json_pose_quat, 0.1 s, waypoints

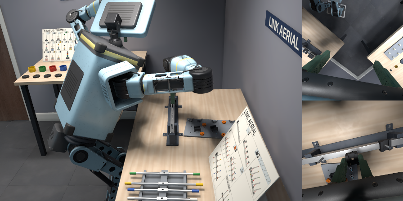R 367 -140 887, -1 0 -100, 50 87 -1, 29. L 290 356 1136, 0 0 -100, 0 100 0, 110. Base. Camera -307 -1402 1628, 35 82 -46, 90 -43 -7
{"right": {"position": [0.367, -0.140, 0.887], "rotation": [0.004, -0.256, -0.967, 0.002], "gripper": 0.029}, "left": {"position": [0.290, 0.356, 1.136], "rotation": [0.000, 0.000, -1.000, 0.000], "gripper": 0.110}, "base": [0.000, 0.000, 0.000]}

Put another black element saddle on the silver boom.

{"right": {"position": [0.365, -0.138, 0.877], "rotation": [0.004, -0.252, -0.968, 0.002], "gripper": 0.000}, "base": [0.000, 0.000, 0.001]}
